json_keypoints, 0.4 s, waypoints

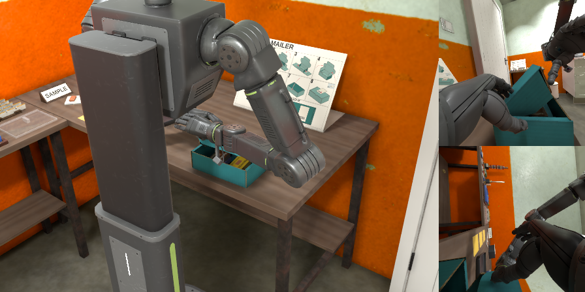R 267 110 147, 52 69 -51, -47 73 50, 81, tips 17 -5 103, 18 90 104, 4 89 105, -11 90 102, -24 88 86. L 362 108 89, -42 -62 -66, -42 78 -47, 56, tips 13 -5 105, 17 -74 105, 3 -74 105, -11 -74 102, -23 -76 92. Base. Camera -758 -733 879, 70 50 -51, 56 -82 -3
{"right": {"points": [205.1, 27.9, 208.8, 290.4, 73.8, 122.0, 243.5, 146.8, 172.7], "thumb": [16.6, -5.2, 102.8], "index": [18.1, 89.5, 104.1], "middle": [3.5, 89.1, 105.2], "ring": [-10.8, 90.0, 102.5], "little": [-23.5, 87.9, 85.7]}, "left": {"points": [412.3, 182.8, 168.5, 346.2, 138.0, 71.1, 378.0, 78.4, 106.9], "thumb": [12.7, -5.0, 104.6], "index": [17.4, -74.1, 105.4], "middle": [3.0, -73.9, 105.3], "ring": [-10.6, -74.1, 101.9], "little": [-23.0, -75.5, 91.5]}, "base": [0.0, 0.0, 0.000]}

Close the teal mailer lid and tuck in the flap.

{"right": {"points": [203.5, 27.5, 202.1, 289.7, 73.8, 116.3, 242.1, 146.7, 166.8], "thumb": [16.7, -7.1, 103.0], "index": [18.0, 89.6, 104.3], "middle": [3.6, 89.1, 105.1], "ring": [-10.7, 90.0, 102.5], "little": [-23.6, 87.4, 85.7]}, "left": {"points": [407.3, 182.9, 167.7, 348.5, 133.6, 70.5, 372.7, 85.4, 99.5], "thumb": [12.7, -5.1, 104.6], "index": [16.6, -67.7, 105.4], "middle": [3.1, -71.4, 105.2], "ring": [-10.5, -73.7, 101.6], "little": [-23.0, -75.6, 91.8]}}
